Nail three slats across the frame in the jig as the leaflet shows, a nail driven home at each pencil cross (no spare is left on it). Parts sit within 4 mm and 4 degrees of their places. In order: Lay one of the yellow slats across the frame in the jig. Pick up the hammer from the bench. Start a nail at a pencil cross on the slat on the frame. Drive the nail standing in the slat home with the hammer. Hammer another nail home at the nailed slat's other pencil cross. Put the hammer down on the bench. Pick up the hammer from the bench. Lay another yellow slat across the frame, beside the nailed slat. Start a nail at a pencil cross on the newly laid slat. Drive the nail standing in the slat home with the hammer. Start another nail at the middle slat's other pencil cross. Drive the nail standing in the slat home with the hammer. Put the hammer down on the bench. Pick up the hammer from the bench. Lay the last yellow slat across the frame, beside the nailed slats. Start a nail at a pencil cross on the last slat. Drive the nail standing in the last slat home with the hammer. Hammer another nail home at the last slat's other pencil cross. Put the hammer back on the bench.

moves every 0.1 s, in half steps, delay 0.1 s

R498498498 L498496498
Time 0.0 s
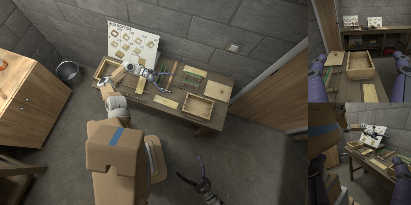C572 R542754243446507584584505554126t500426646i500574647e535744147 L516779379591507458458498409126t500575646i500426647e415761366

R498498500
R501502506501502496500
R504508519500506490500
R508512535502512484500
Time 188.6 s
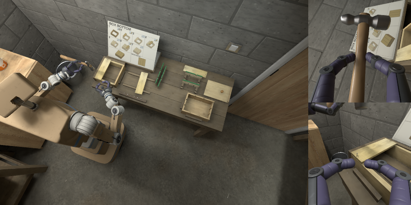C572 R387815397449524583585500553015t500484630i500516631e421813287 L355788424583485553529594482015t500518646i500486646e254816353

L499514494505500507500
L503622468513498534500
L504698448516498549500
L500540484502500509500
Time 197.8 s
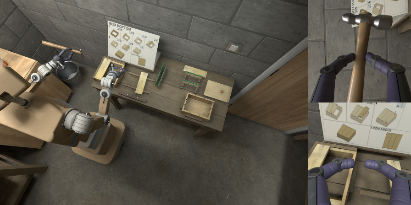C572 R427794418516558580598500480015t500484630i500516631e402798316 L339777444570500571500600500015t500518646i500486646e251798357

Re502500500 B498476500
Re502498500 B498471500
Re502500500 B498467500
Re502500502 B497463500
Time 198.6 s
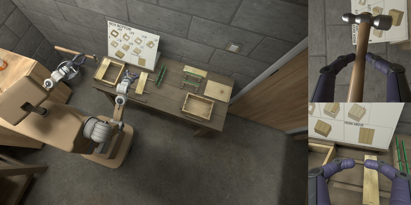C572 R455795406516558580598500480015t500484630i500516631e428798305 L367777432570500571500600500015t500518646i500486646e277798346

Re502500500 B496443499
Re502500502 B496440500
Re502500502 B496439500
Re502500502 B495434500
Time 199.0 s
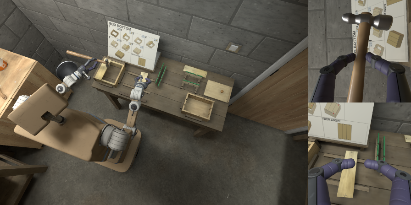C572 R478795396516558580598500480015t500484630i500516631e450798296 L390777422571500571500600500015t500518646i500486646e299798336

Re500500502 B495433500
Re499498504 B495431500
Re503498507 B495431500
Re503498507 B495429500
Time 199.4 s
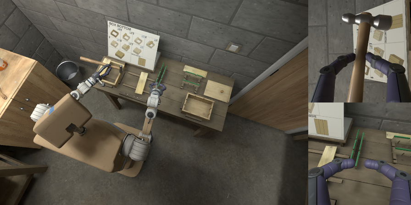C572 R505794383516557580598500480015t500484630i500516631e477798283 L417777409570500571500600500015t500518646i500486646e326798324

Re501500504 B495428499
Re500500502 B495425500
Re500500500 B495427500
Re500500502 B495425500
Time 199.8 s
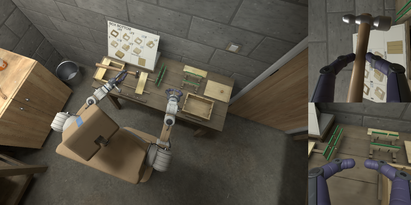C572 R535795371516558580598500480015t500484630i500516631e506798271 L447777397570500571500600500015t500518646i500486646e355798312

Re500500502 B495428500
Re500500502 B495427500
Re502500500 B495430499
Re502500500 B495430499
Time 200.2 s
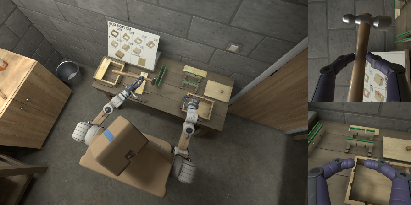C572 R568795357516558580598500480015t500484630i500516631e543798255 L480777383571500571500600500015t500518646i500486646e392798296

Re500500502 B495432500
Re500500502 B495435500
Re500500502 B495435500
Re502500500 B496440500
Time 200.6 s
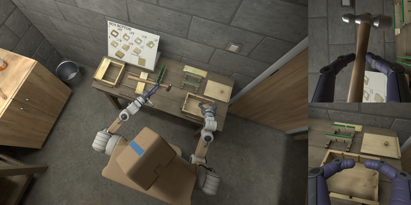C572 R591795346516558580598500480015t500484630i500516631e563798246 L503777372571500571500600500015t500518646i500486646e412798287

Re502500502 B496441500
Re500500502 B496444500
Re500500502 B496448500
Re502500500 B497453500
